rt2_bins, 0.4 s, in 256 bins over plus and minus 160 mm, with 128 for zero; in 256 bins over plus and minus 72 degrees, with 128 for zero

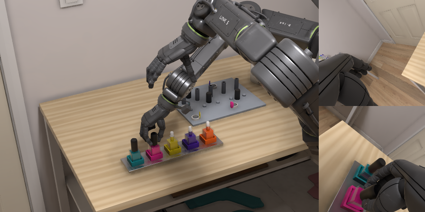R 583 3 70, -1 -1 -100, 81 58 -2, 13, tips 11 26 104, 20 52 106, 4 51 105, -8 34 49, -18 33 44. L 433 218 412, 0 0 -100, -93 -38 0, 81, tips 13 10 103, 18 -89 104, 3 -90 105, -11 -90 102, -24 -88 86. Base. Camera 35 1256 993, 33 -80 -51, -93 -36 -4

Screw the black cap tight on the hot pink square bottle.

0 128 128 128 128 127 46 255 128 128 128 128 128 128 128 128 128 128 129 127 128 128 128 128 128 128 128 128 128 0 128 128 128 128 128 128 128 128 128 128 128 128 128 128 128 128 128 128
